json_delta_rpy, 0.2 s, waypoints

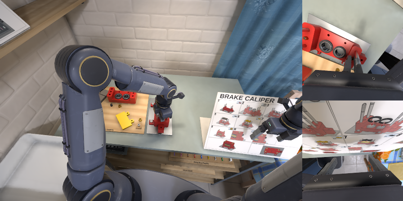R 381 -419 962, 0 0 -100, 12 -99 0, 100. L 424 35 905, 0 0 -100, -88 -47 0, 8. Base. Head 12 50. Camera 45 15 1502, 63 13 -77, 20 -98 0

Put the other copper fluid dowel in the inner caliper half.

{"right": {"position": {"x": 1.1, "y": 0.0, "z": -0.4}, "rotation": {"roll": 0.0, "pitch": 0.1, "yaw": 0.0}}, "left": {"position": {"x": -0.3, "y": 0.1, "z": -8.7}, "rotation": {"roll": 0.0, "pitch": 0.1, "yaw": 0.0}, "grip": 0.00}}
